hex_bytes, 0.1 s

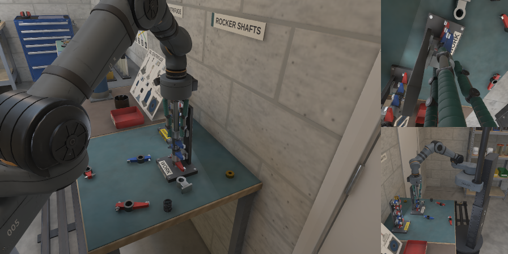R -36 441 706, 0 100 0, -1 0 -100, 33. Base. Camera 608, 2 51 86, 100 -3 0

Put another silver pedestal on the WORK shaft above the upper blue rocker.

8008008008068047C9CA2800800800
